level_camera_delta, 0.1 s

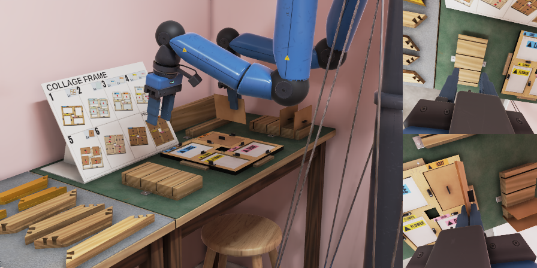R 109 486 1869, 12 98 13, 65 -18 74, 7. L -115 419 1486, -16 98 12, 60 0 80, 44. Base. Camera 614, 0 30 95, 100 1 0

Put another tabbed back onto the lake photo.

R463503473505454498494 L500500500 B500500500
